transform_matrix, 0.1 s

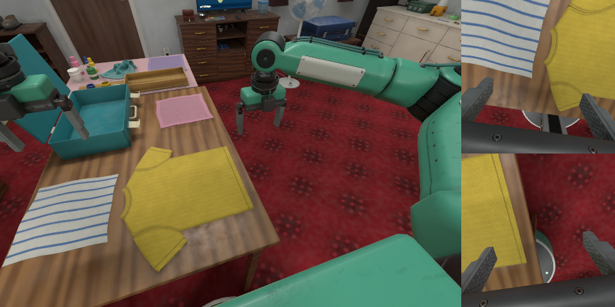R 558 -251 201, 0 0 -100, 0 -100 0, 110. L 539 236 297, 0 0 -100, 0 -100 0, 110. Base. Head -18 46. Camera 132 -25 569, 66 -21 -72, -31 -95 0
right matrix: 1.000 0.000 -0.003 0.558 0.000 -1.000 -0.001 -0.251 -0.003 0.001 -1.000 0.201; gripper: 0.110
left matrix: 1.000 0.001 -0.004 0.539 0.001 -1.000 0.000 0.236 -0.004 0.000 -1.000 0.297; gripper: 0.110
base: 0.000 0.000 0.000
head: -0.310 0.797

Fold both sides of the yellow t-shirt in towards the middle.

right matrix: 1.000 0.000 -0.004 0.556 0.000 -1.000 -0.001 -0.250 -0.004 0.001 -1.000 0.201; gripper: 0.106
left matrix: 1.000 0.001 -0.005 0.536 0.001 -1.000 0.000 0.235 -0.005 0.000 -1.000 0.297; gripper: 0.106
